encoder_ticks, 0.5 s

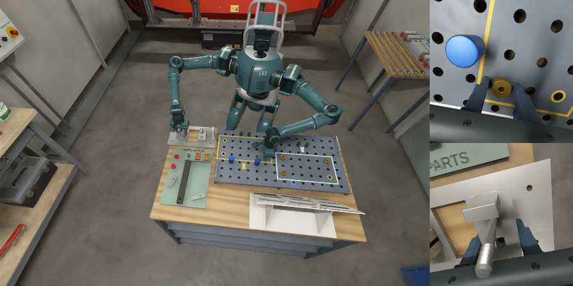R joints 104 46 -122 86 -78 68 13, 517 -294 854, 1 0 -100, 38 -93 0, 45. L joints 99 54 -109 107 -89 77 -16, 442 252 869, 0 0 -100, -93 -38 0, 40. Torso joints 348. Base. Camera 1129 314 1915, -49 -29 -82, -48 88 -3
3228,2572,658,3027,1156,2827,2196,45,3170,2663,803,3265,1040,2922,1867,40,348,0,0,2048

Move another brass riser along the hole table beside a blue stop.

3231,2570,658,3026,1158,2833,2196,35,3248,2770,845,3307,1091,3027,1800,40,348,0,0,2048
